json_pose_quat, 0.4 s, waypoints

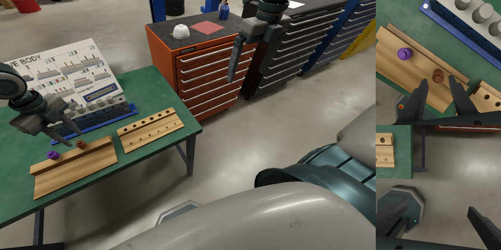R 454 -396 287, 0 0 -100, 0 -100 0, 128. L 553 269 120, 0 0 -100, 77 -64 0, 44. Base. Camera 123 -29 583, 55 -23 -80, -39 -92 0
{"right": {"position": [0.454, -0.396, 0.287], "rotation": [0.001, -1.000, 0.000, 0.001], "gripper": 0.128}, "left": {"position": [0.553, 0.269, 0.120], "rotation": [0.000, -0.906, -0.424, -0.001], "gripper": 0.044}, "base": [0.000, 0.000, 0.000]}

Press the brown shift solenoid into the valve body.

{"left": {"position": [0.551, 0.269, 0.067]}}
